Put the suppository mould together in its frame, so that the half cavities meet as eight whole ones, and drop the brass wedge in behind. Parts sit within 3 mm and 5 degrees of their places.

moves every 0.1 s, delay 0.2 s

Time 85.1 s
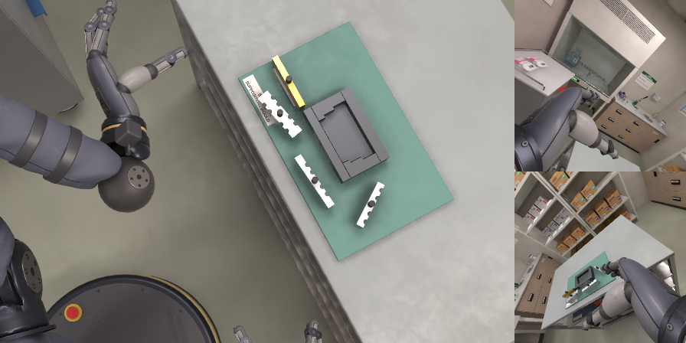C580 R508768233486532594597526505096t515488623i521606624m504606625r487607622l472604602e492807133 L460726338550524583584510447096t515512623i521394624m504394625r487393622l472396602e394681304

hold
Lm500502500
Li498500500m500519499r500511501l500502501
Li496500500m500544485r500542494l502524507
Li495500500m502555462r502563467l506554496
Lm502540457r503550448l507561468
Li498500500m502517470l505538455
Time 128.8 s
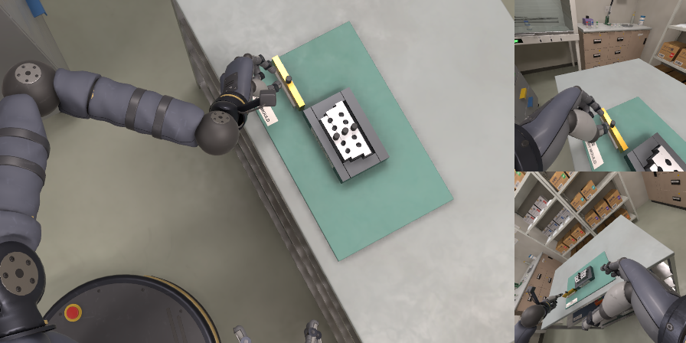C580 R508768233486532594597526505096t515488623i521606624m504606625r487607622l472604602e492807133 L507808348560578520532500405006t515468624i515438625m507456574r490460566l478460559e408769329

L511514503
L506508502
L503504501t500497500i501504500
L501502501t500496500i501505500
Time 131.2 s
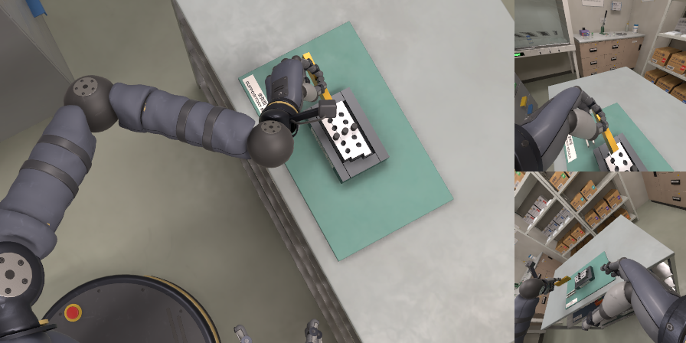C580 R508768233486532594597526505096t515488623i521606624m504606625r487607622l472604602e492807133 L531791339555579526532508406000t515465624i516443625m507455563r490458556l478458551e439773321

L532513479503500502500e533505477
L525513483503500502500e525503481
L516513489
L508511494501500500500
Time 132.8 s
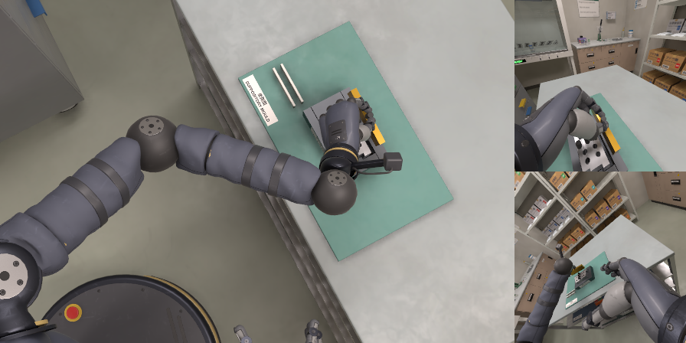C580 R508768233486532594596526505096t515488623i521606624m504606625r487607622l472604602e492807133 L550801328551580532532516407001t515465624i516443625m507455563r490458556l478458551e456777308

hold
hold
L499498500
hold
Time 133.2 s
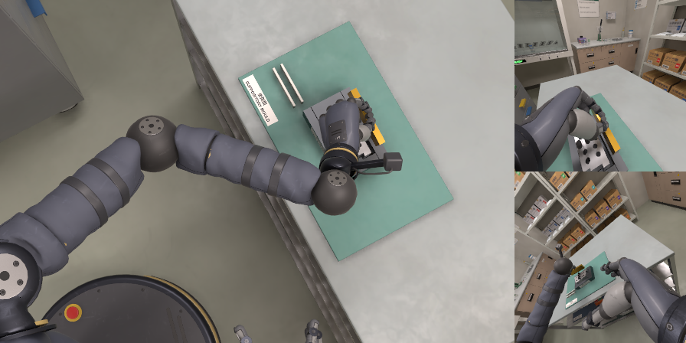C580 R508768233486532594596526505096t515488623i521606624m504606625r487607622l472604602e492807133 L550801328551580532532516407001t515465624i516443625m507455563r490458556l478458551e456777308

hold
L499500499
L498501499
L498502499
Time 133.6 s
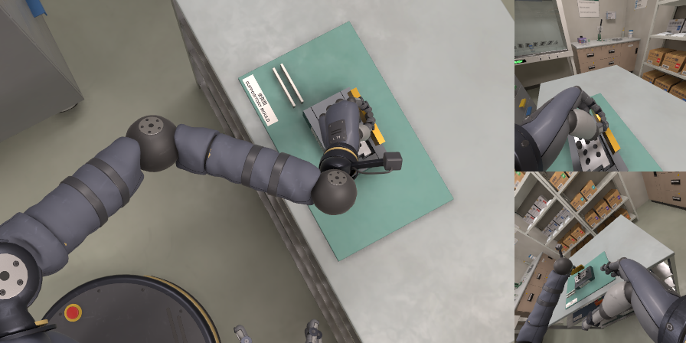C580 R508768233486532594596526505096t515488623i521606624m504606625r487607622l472604602e492807133 L550801328551580532532516407001t515465624i516443625m507455563r490458556l478458551e456777308

L498503499
L497504498500499500500
L497504498
L498503498
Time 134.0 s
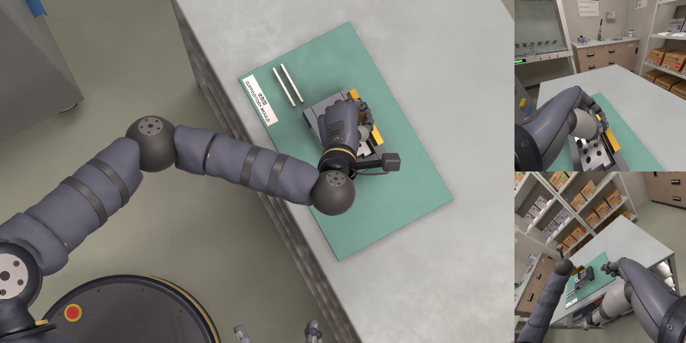C580 R508768233486532594596526505096t515488623i521606624m504606625r487607622l472604602e492807133 L550803328551580532532516407001t515465624i516443625m507455563r490458556l478458551e456778308

L498503498
L497503498
L497504499
L498504499
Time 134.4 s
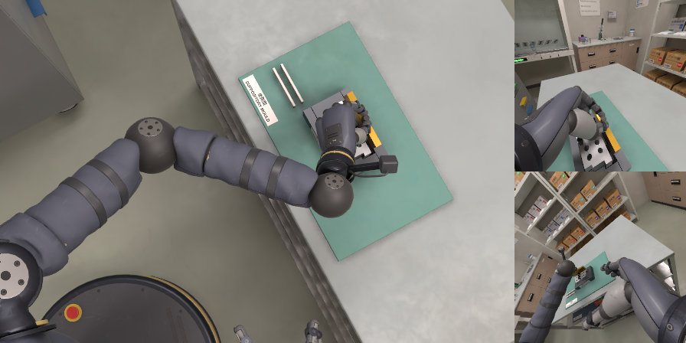C580 R508768233486532594596526505096t515488623i521606624m504606625r487607622l472604602e492807133 L549805327551580532533516407001t515465624i516443625m507455563r490458556l478458551e455779308

L499504499
L499504499
L500503498498500499500
L500501498496500497500
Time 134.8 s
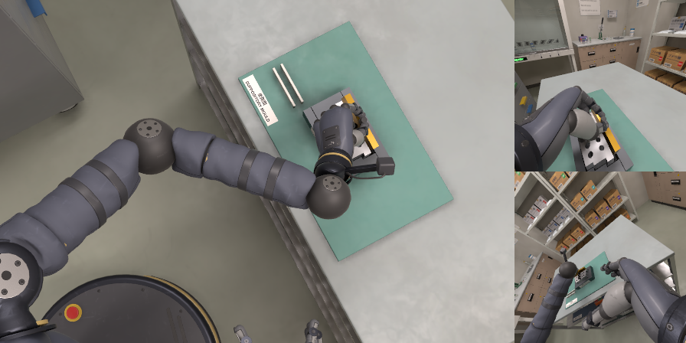C580 R508768233486532594596526505096t515488623i521606624m504606625r487607622l472604602e492807133 L548807327551580532533516407001t515465624i516443625m507455563r490458556l478458551e454780308

L500501498495500496500t504484494r500499499
L498502499495500497500
L498501500496500497500
L498501501497500497500
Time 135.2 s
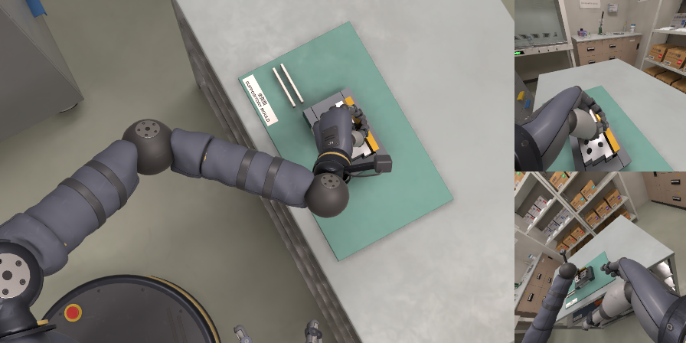C580 R508768233486532594596526505096t515488623i521606624m504606625r487607622l472604602e492807133 L548809326554580527534509406000t515464624i516443625m507455563r490458556l478458551e453782308

L497502501498500497500e496499504
L497503501
L498502501499500498500
L498502501
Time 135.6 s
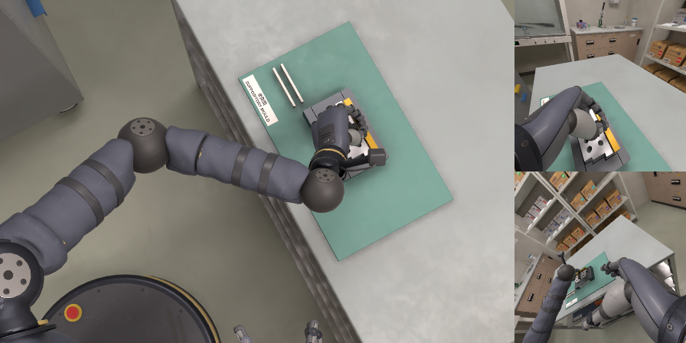C580 R508768233486532594596526505096t515488623i521606624m504606625r487607622l472604602e492807133 L548811327557579524534504406000t516464624i516443625m507455563r490457555l478458551e451782309

L498502501500500499500
L498502500
L499502500
L500501500
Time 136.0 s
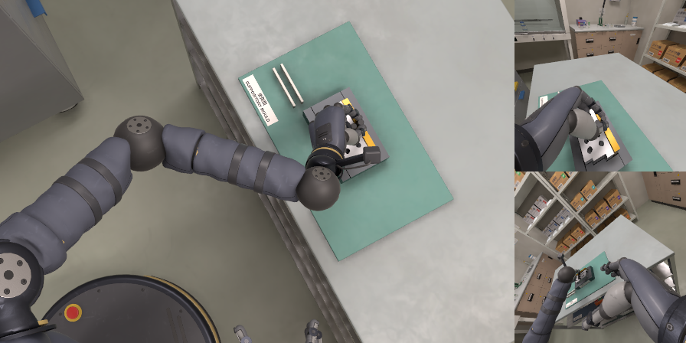C580 R508768233486532594596526505096t515488623i521606624m504606625r487607622l472604602e492807133 L547812327558578523534503406000t516464624i516443625m507455563r490457555l478458551e450783310

hold
L499499499
hold
hold
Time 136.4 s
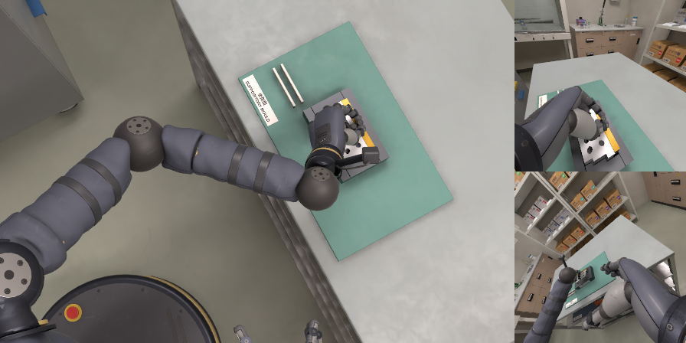C580 R508768233486532594596526505096t515488623i521606624m504606625r487607622l472604602e492807133 L547813327559578523534503406000t516464624i516443625m507455563r490457555l478458551e450783310

Lt502486495i502513495
Lt501494498i501505498
L500498500t500501500i500499500
L500497500t500502500i500498500
L499494500t501503500i500498500
L498490499t501500500i500501500
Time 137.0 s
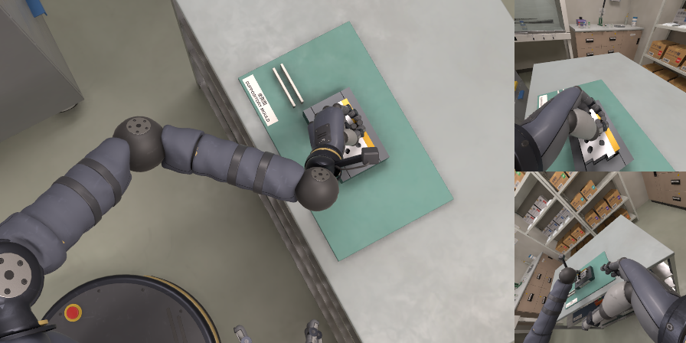C580 R508768233486532594597526505096t515488623i521606624m504606625r487607622l472604602e492807133 L547813327559578524534503406002t515465624i516442625m507455563r490457555l478458551e450783310

L493480497t500503500i499496500m500500501r500500501l500500501
L488471495t500511500i499488500m500502504r500501504l501502504
L481467492t499520500i499479500m500503505r500503505l500501503e491490512
L475469491t500525500i500475500m499500505r500502506l500501504e489490513
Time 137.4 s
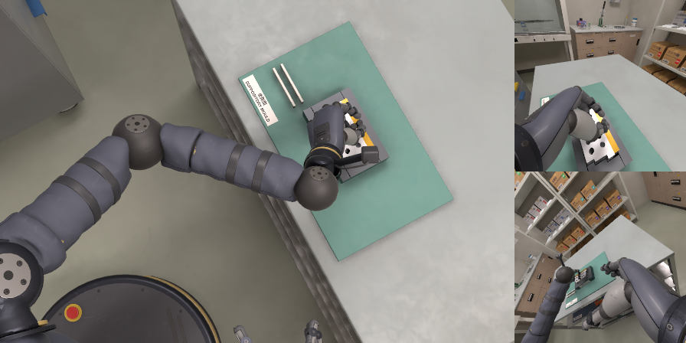C580 R508768233486532594596526505096t515488623i521606624m504606625r487607622l472604602e492807133 L546808327559577524534503406005t516467624i516441626m507455563r490457556l478458551e449782311

L476475491t500527500i500474500m499500506r500501503e489493511
L481482492t500520500i500478499m500500506r500500502
L488490495t500514500m500500504r500500502l500500502
L494496497i500494499
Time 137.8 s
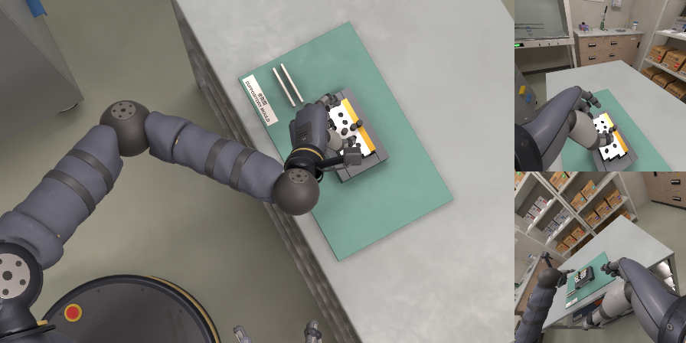C580 R508768233486532594597526506096t515488623i521606624m504606625r487607622l472604602e492807133 L537795323559577524534503406045t515494625i515412626m506456570r490460562l478460555e445778316

L498499499r500500503l501501503
Lt500501500
hold
hold
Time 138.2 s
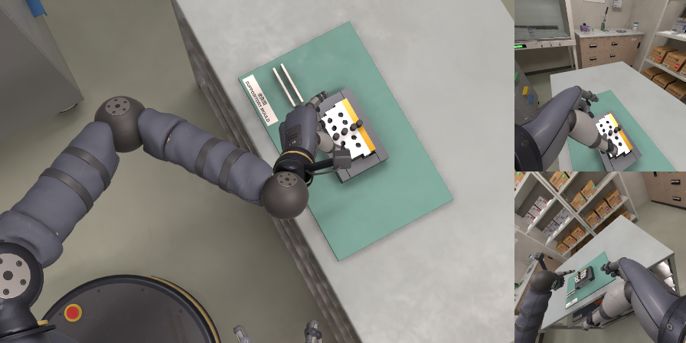C580 R508768233486532594597526505096t515488623i521606624m504606625r487607622l472604602e492807133 L533792321559577523534503406066t515508624i515398625m506456574r490460564l478460558e443778317

hold
hold
hold
hold
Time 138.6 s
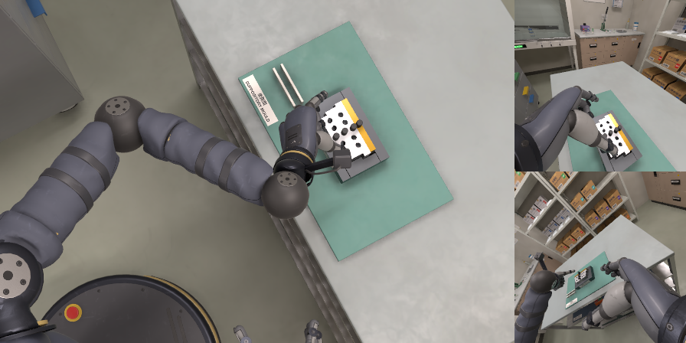C580 R508768233486532594597526505096t515488623i521606624m504606625r487607622l472604602e492807133 L533792322559577524534503406066t515509624i515398625m506456574r490460566l479461559e443778317

L500500500
hold
hold
hold
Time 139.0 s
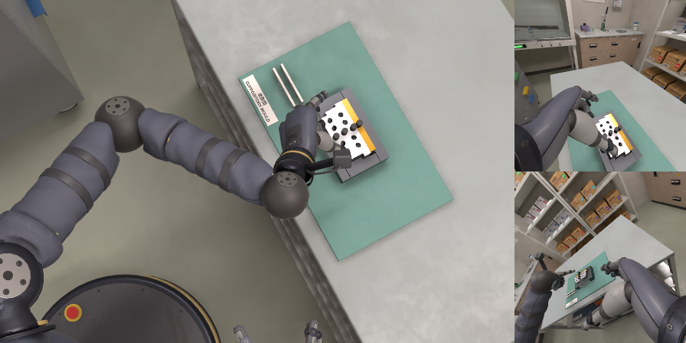C580 R508768233486532594597526505096t515488623i521606624m504606625r487607622l472604602e492807133 L533792322559577524534503406066t515509624i515398625m506456574r490460566l479461559e443778317

done
